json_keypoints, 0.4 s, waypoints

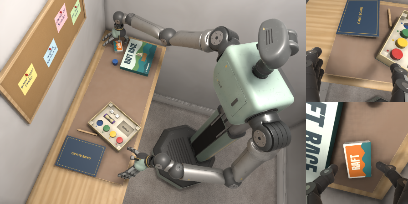R 452 -728 65, 0 1 -100, 99 -11 0, 72, tips 0 -46 145, 23 102 129, 0 44 147, -23 102 129. L 593 102 119, 64 -30 -71, -43 -90 -1, 126, tips 0 75 145, 23 -74 147, 0 -74 147, -23 -74 146. Base. Camera 707 359 1408, -24 -39 -89, -95 27 14
{"right": {"points": [451.6, -729.0, 184.5, 406.2, -722.6, 64.4, 498.0, -733.2, 64.7], "thumb": [0.0, -45.9, 145.1], "index": [23.0, 102.3, 129.3], "middle": [0.0, 44.2, 146.8], "ring": [-23.0, 102.4, 128.9]}, "left": {"points": [515.8, 137.7, 203.5, 561.1, 35.9, 117.9, 624.2, 167.8, 119.3], "thumb": [0.0, 75.4, 144.8], "index": [23.0, -74.1, 146.7], "middle": [0.0, -74.1, 146.6], "ring": [-23.0, -74.4, 146.3]}, "base": [0.0, 0.0, 0.000]}

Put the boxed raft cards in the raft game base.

{"right": {"points": [453.9, -731.9, 156.5, 408.0, -726.0, 36.4, 500.5, -735.9, 36.6], "thumb": [0.0, -46.3, 145.1], "index": [23.0, 102.4, 129.2], "middle": [0.0, 44.5, 146.8], "ring": [-23.0, 101.9, 129.3]}, "left": {"points": [516.2, 137.5, 203.3, 561.5, 35.7, 117.7, 624.5, 167.5, 119.0], "thumb": [0.0, 76.2, 145.1], "index": [23.0, -74.4, 146.4], "middle": [0.0, -74.0, 146.7], "ring": [-23.0, -74.1, 146.3]}}
